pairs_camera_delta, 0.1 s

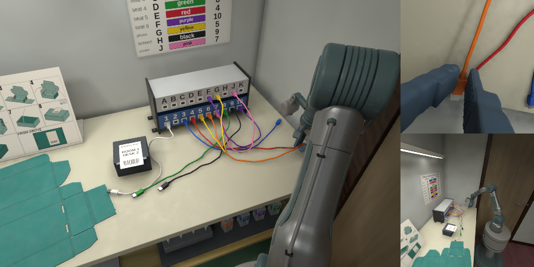R 367 40 966, 4 58 82, -43 -73 53, 12. Base. Camera 724, -2 -75 -67

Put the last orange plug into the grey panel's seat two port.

position x=-1 y=-2 z=-1 rotation rx=-0.1 ry=+0.0 rz=+0.1 grip=-6 | base forward=+0 left=+0 turn_left=+0.0
